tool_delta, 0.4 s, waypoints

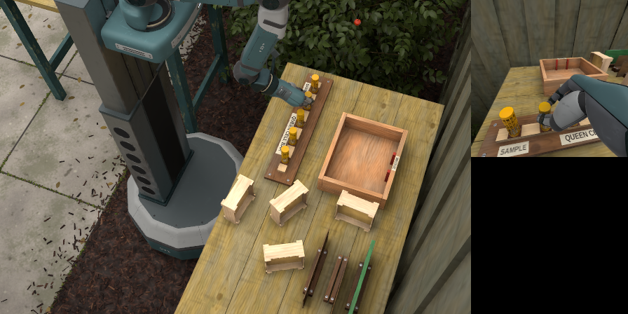R 107 1574 1080, 50 77 40, 63 0 -78, 9, tips 18 31 124, 16 64 125, 7 45 63. Camera 1662, -7 87 48, 100 8 0

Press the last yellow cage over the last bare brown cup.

R504501498500500500491t499505499i500498500m500499503
